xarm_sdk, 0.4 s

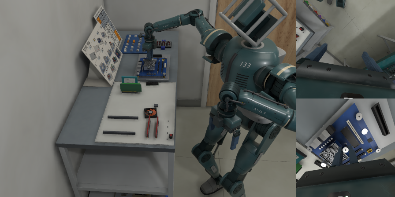R 196 -675 942, 0 0 -100, -87 -50 0, 19. L 413 262 1115, 0 0 -100, 0 100 0, 110. Base. Camera 1015 811 1916, -37 -70 -62, -87 50 -4
right.set_servo_cartesian([195.6, -675.0, 941.7, 179.9, -0.1, -60.3])
right.set_gripper_position(144)
left.set_servo_cartesian([413.1, 262.4, 1114.8, -180.0, 0.0, -180.0])
left.set_gripper_position(850)
base.move(0.0, 0.0, 0.0)

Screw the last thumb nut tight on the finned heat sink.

right.set_servo_cartesian([196.1, -674.2, 942.7, 179.9, -0.1, -116.8])
right.set_gripper_position(68)
left.set_servo_cartesian([413.0, 262.4, 1114.6, -180.0, 0.0, -180.0])
base.move(0.2, 0.1, 0.0)
